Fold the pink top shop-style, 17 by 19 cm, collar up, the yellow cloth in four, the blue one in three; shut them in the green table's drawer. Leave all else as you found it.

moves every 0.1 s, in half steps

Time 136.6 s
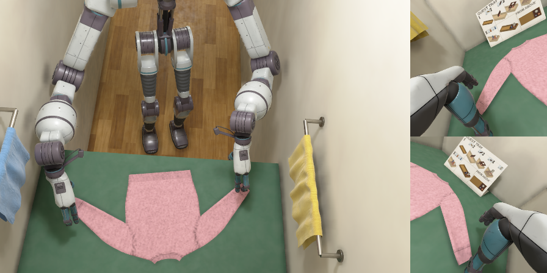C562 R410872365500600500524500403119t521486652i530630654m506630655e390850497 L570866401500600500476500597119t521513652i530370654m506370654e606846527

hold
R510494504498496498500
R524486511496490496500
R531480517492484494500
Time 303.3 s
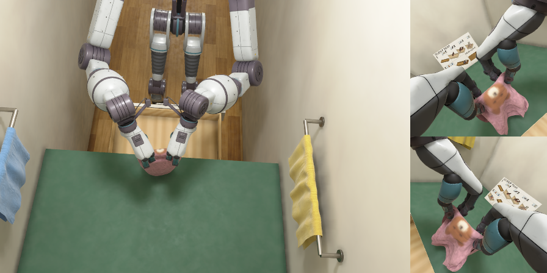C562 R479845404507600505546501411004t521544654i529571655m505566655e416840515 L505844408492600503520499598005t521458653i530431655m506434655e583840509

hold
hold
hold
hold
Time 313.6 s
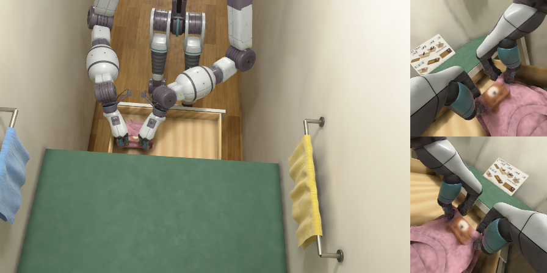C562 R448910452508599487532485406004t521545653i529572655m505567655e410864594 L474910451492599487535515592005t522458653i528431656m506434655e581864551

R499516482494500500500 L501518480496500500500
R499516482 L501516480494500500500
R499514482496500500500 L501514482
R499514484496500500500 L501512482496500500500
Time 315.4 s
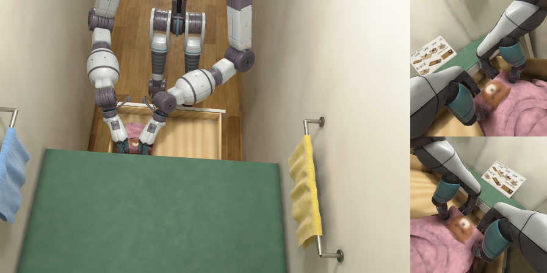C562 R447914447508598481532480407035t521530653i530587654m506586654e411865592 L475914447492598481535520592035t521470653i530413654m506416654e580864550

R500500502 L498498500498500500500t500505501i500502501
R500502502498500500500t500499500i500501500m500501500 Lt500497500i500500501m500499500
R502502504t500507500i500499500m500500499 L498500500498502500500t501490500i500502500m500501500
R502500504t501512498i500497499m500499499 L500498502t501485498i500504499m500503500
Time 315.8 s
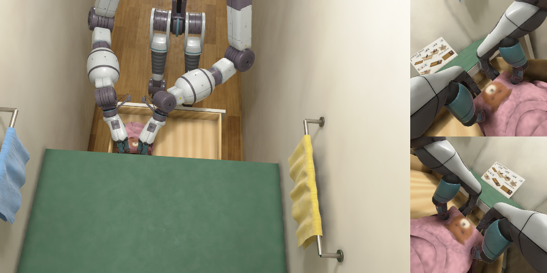C562 R447914448508598480532479408039t521527653i530587654m506586654e411865593 L474914447492598480535521591036t521471653i530414655m506415654e580864551

R500492502498500500500t501515497i500493498m500497499 L500492502498500500500i500505498
R500482500i500494499 L500484500t500497500i500501500
R500478500498500500500t500505500i500497500 L500478502498500500500t500503501i500498500
R500476500t500500501 L500476502i500498501
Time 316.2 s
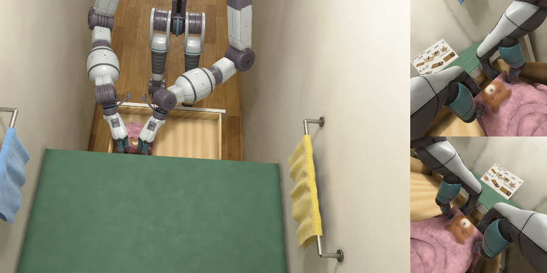C562 R447911448508597479532477408020t522542651i530580653m506584653e411865594 L474910447492597479535523591024t522461652i530416654m506418654e581864551

R500474502498500500500t500497502i500501501m500499501e508502506 L500476504498500500500t500501500m500501500
R500470504496500500500t500497501e508502508 L500472502t500501500
R500468504t499490502i500504501m500502501e500500508 L500468504498500500500t499507501m500497501
R500468506498500500500e496498506 L500468506498500500500i500499500
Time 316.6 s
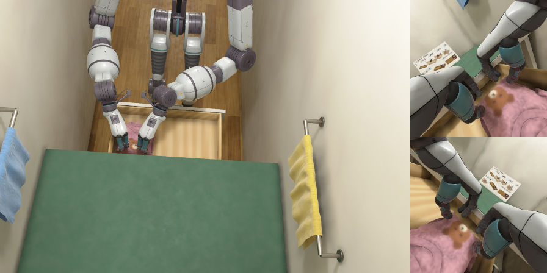C562 R447905449508597477532476408024t522538653i530582654m506583654e411865595 L474904448492597477535524590027t522464653i530415654m506418654e582864551

R500466506e496498506 L500466506
R500468510t500497500e496498506 L502466508t500502500
R502468512i500501500e494498508 L500466510
R502468512e494496508 L500468512
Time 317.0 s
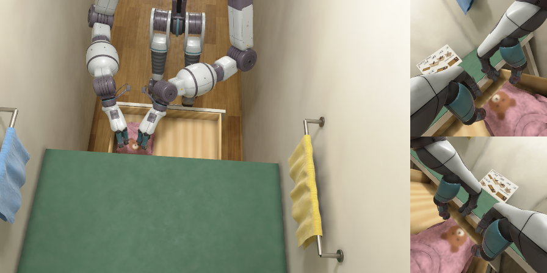C562 R448897450508597476532475409034t521531653i530585655m506585654e410864597 L475897449492597477535525590034t521469653i530415654m506415655e583863551

R499472514e494496510 L499472514
R499474514e496498510 L499474516
R499480516e496498512 L499480518500500500500
R499478514e496498510 L501478514
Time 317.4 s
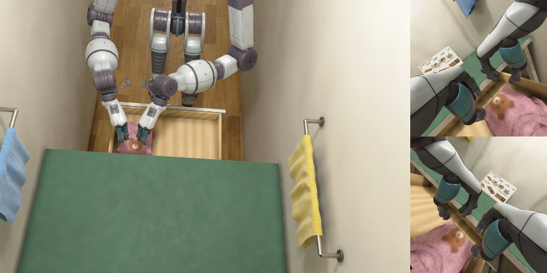C562 R448892453508597476532475409034t521531653i530585655m506585654e409864599 L474892452492597477535525590034t521469653i530414654m506415655e584864552

R501480514e496498510 L502480512
R501488514e498498512 L499488514
R500490508e498498506 L500492508
Re498498502 L500496502
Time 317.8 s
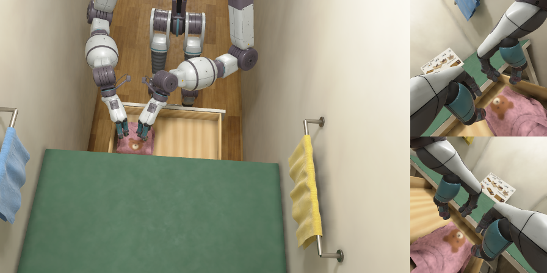C562 R447888456508597476532475409034t521531653i530585655m506585654e408863601 L474888455492597476535525590034t521469653i530414654m506415655e584863552

hold
hold
L500500500
hold
R500498500 L500498500
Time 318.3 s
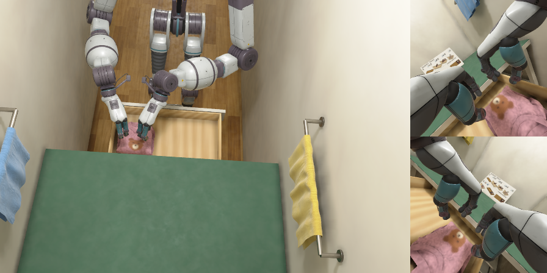C562 R447888456508597476532475409034t521531653i530585655m506585654e408863601 L475888455492597476535525590034t521469653i530414654m506415655e584863552

R500496500 L500498500
L500498500
hold
hold
R496482496498500500500 Lt500497500i500503500m500504500
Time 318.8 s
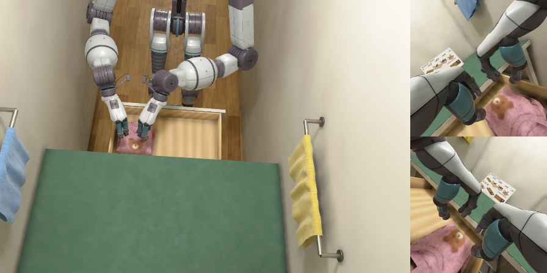C562 R447888456508597476532475409034t521531653i530585655m506585654e408863601 L475888455492597476535525590034t521469653i530414654m506415655e584863552

R490464492 Lt500495500i500504500m500506500
R486456487498500500500 Li500504500
R486458487498500498500 L500500502500502500500t500496500i500505500m500506500
R487454485496500498500 L500500510502508502500t500496500i500505500m500506500
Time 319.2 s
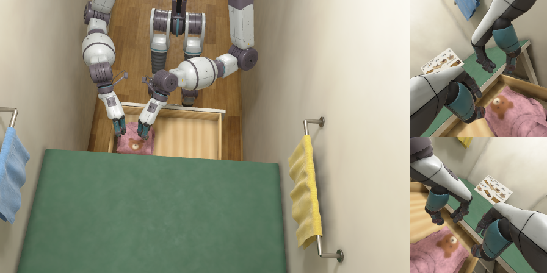C562 R446880454508596475532473409034t521531653i530585655m506585654e405862597 L475888455492597476535525590025t521465653i530418654m506421655e584863552

R489452484 L499500520506514502500t500496500i500505500m500506500
R491448482496500498500 L499500524508518502500t500496500i500505500m500506500
R493448478 L497502522508520502500t500496500i500505500m500506500
R495446476496500498500 L497502522508522504500t500496500i500505500m500506500
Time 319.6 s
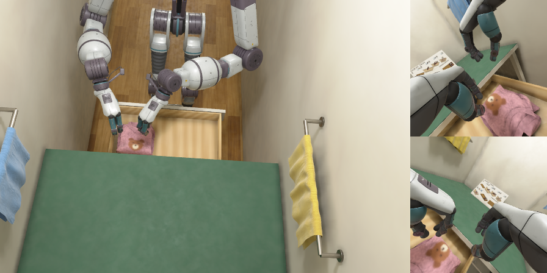C562 R443868450510596472531470410034t521531653i530585655m506585654e402861592 L474888460488598482546522586012t521459653i530426655m506429655e590861550

R499446474496500498500 L497500524508522504500t500496500i500505500m500506499
R503444470496498498500e500500454 L497502526510522504500t500496500i500505500
R505444468496498500500e498500448 L495502526510524504500t500495500i500505500
R508444462496498500500e496496444 L495502526510528504500t500495500i500505500e539470464
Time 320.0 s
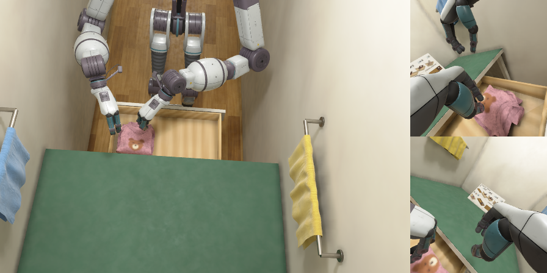C562 R443857444511595469532467411034t521531653i530585655m506585654e401861582 L473888466484598489558519579002t521455653i530431655m506435654e598857546

R510444458494496498500e496492440 L495504528512530504500t500495500i500504500e540466460
R510442454494496498500 L495502526512530504500t500497500i500501500m500499500e534464457
R510452452496496498500 L493508530514530505500t500494498i500505498m500502499
R510450450496496498500 L491506528514532503500t501485495i500511496m500506498
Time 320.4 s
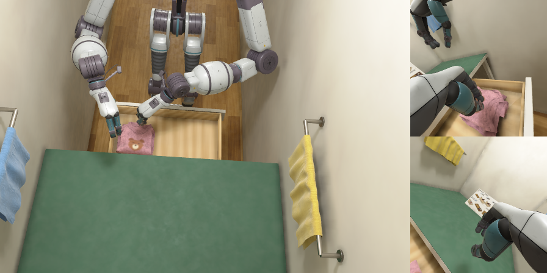C562 R445845435512593467533464413034t521531653i530585655m506585654e401859568 L471889472480598500573515566000t521451653i530434655m506435654e605850538

R510452450496498498500 L487508525514534499500t503477490i499517493m500509496
R510458450496498498500 L483514525514534497500t502484494i499512495m500505498
R512462450496496498500 L477518525514534497500t501492497i500507497m500501500
R510464452496496498500 L475522523512534496500t501500499i501502499m500498501
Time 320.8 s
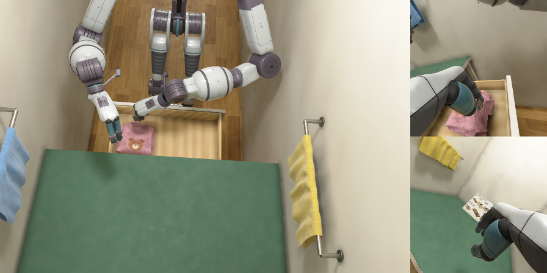C562 R448835424515592465535462414034t521531653i530585655m506585654e401855554 L468891479483597514588508547000t520448652i529436654m506439653e604844526

R510468454496498498500 L475524521512534496500t501501500i501501500m500498501
R510472454496500500500 L475526519514534497500
R510474456496498500500e516490457 L477526517512532496500
R510476458496498498500 L481528515512530496500
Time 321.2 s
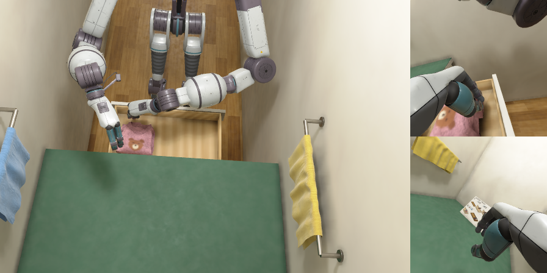C562 R451828412516591463536459416034t521531653i530585655m506585654e403852543 L463897484492596527598502522000t521450653i530435655m506437654e597841517

R510480462496498498500 L487530514510528496500
R507486478 L492528510506520498500
L494528510504510498500
L498532512i500502499
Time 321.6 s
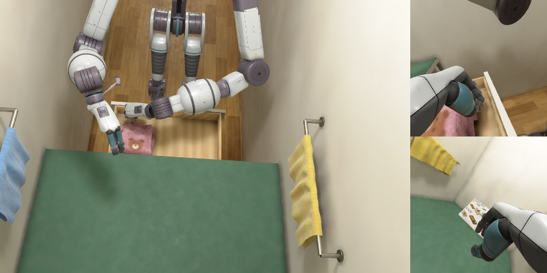C562 R452825407517591462537458417034t521531653i530585655m506585654e405851538 L461904487498594534600500507000t521450653i530435655m506437654e590842514

L500534510t501498499
L500536506
L498534504
L498534504
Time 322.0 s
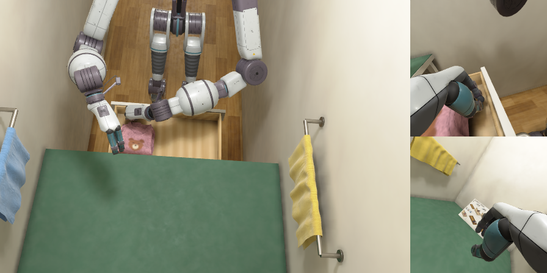C562 R452825407517591461537458417034t521531653i530585655m506585654e405851538 L461911489498594534600500507000t521450652i531436654m506437654e588844516

L500534504
L500522504
R500500500 Lt502489497i499508497m500503499
Lt503480493i498514494m501506497
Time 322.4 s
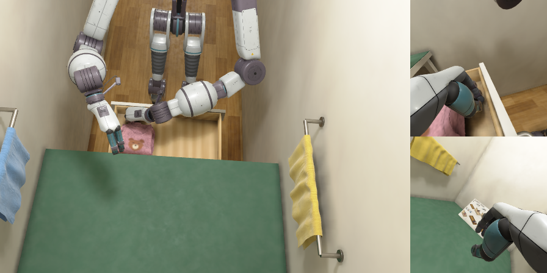C562 R452825407517591461537458417034t521531653i530585655m506585654e405851538 L461916489498594534600500507000t521450652i531436654m506437654e587845518

Lt503476491i498517493m501507497
Lm501506497
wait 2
R500502498
hold
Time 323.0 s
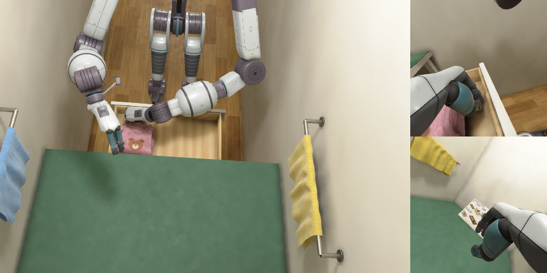C562 R452825407517591461537457417034t521531653i530585655m506585654e405851538 L461916489498594534600500507000t520447652i528436655m507439653e587845518

hold
hold
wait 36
L500500494
L500500488
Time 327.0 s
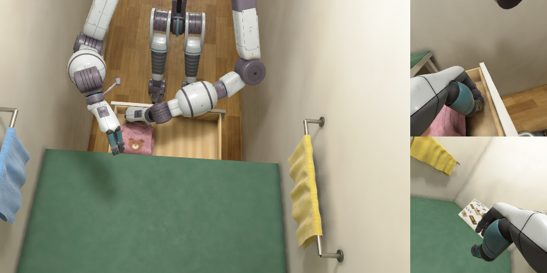C562 R452825407517591461537458417034t521531653i530585655m506585654e405851538 L461916489498594534600500507000t520447652i528436655m507439653e587845517

L499500486
L498502488
L500502488m500506497
L500500488
